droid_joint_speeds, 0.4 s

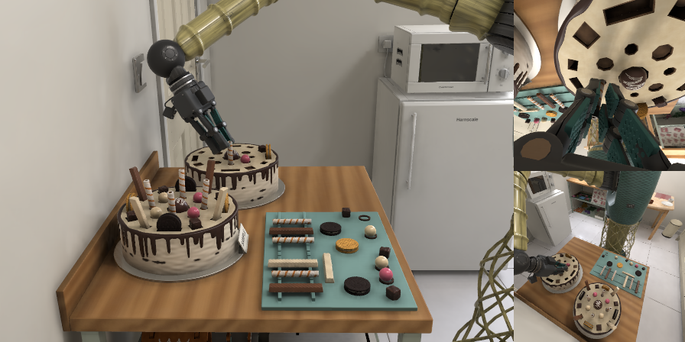R joints 115 43 39 79 144 84 -119, 756 -367 139, -45 31 -84, -71 -69 13, 10. Torso joints 703. Base. Camera 1002 799 512, -26 -90 -35, -96 28 -2

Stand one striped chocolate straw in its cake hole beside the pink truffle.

[0.00, 0.00, 0.00, 0.00, 0.00, 0.00, 0.00, 0.77, 0.000, 0.000, 0.000, 0.000]
